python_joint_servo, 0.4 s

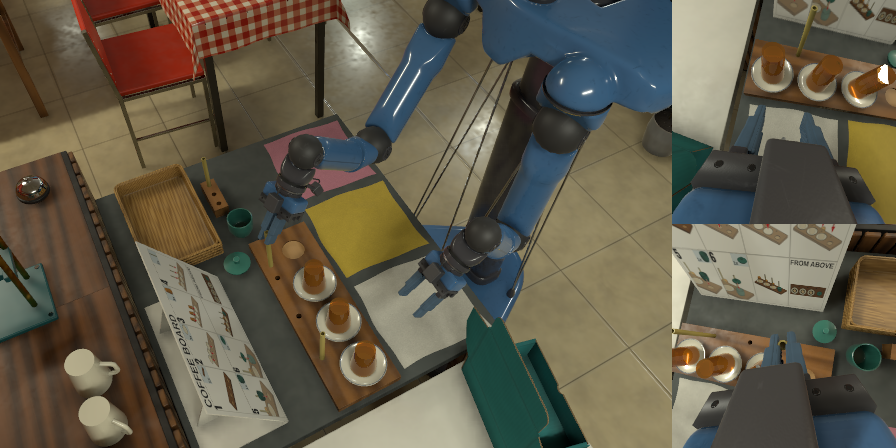R joints -22 41 91 -1 -96 2, 689 31 1006, 55 20 -81, 34 -94 -1, 11. L joints 21 -2 145 14 -102 -13, 460 305 952, 67 0 -74, 0 -100 0, 51. Torso joints 588. Base. Camera 949 785 2130, -30 -51 -81, -88 47 3
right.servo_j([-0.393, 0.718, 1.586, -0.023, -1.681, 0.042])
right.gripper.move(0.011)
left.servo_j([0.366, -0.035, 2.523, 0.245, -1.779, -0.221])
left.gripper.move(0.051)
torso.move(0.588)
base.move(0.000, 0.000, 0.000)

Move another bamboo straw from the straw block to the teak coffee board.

right.servo_j([-0.489, 0.767, 1.458, -0.015, -1.601, 0.045])
right.gripper.move(0.008)
